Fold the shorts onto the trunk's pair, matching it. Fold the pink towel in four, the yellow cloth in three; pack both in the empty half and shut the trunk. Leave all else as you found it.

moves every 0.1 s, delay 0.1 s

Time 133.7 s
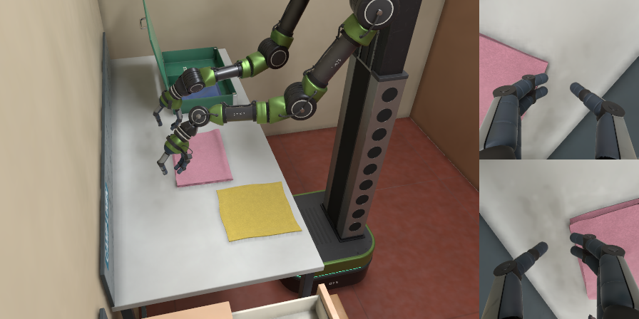C540 R426765620477597495597523499034t500474646i512525647m488525647e536703656 L440765549477597495419478445034t500526646i512475647m488475647e553700563

B500511500
B500523500
B500535501
B499546501
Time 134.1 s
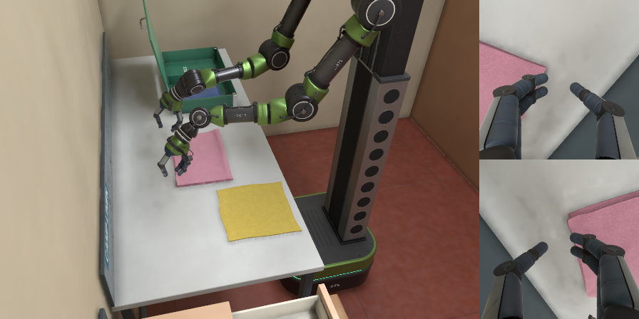C540 R427765617477597494597523498034t500474646i512525647m488525647e537703652 L440765546477597494419477445034t500526646i512475647m488475647e554700559

B499555501
B499562501
B500566501
B499567501
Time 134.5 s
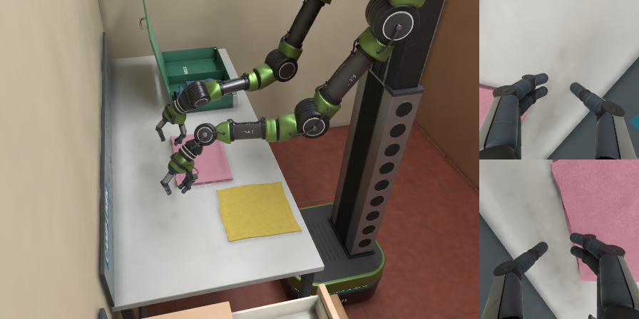C540 R434765591477597494597523499034t500474646i512525647m488525647e542703631 L447765520477597495420478445034t500526646i512475647m488475647e559700538

B499565501
L501499501 B499562501
B500556501
B500548501
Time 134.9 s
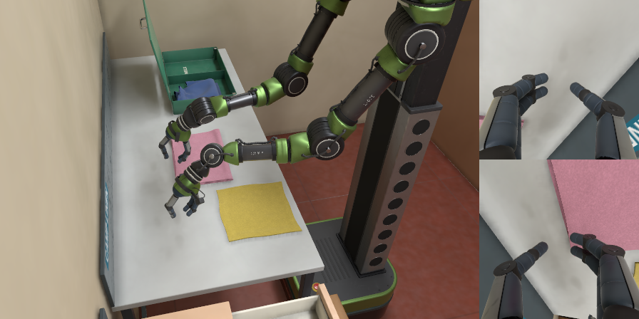C540 R439765567477597495597523499034t500474646i512525647m488525647e548703605 L453765497477597495420478445034t500526646i512475647m488475647e566700512

B500538501
B499527500
B500514500
hold
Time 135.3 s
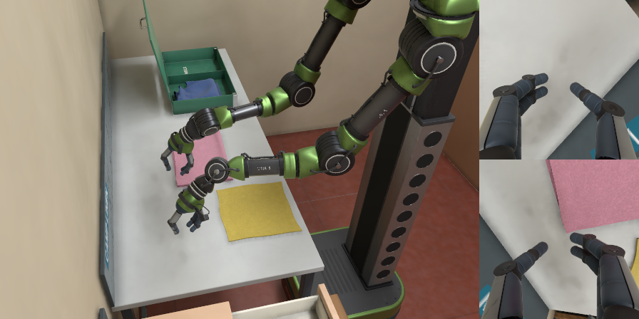C540 R443765550477597495597523499034t500474646i512525647m488525647e552703588 L457765480477597495420478445034t500526646i512475647m488475647e570700496

hold
hold
hold
hold
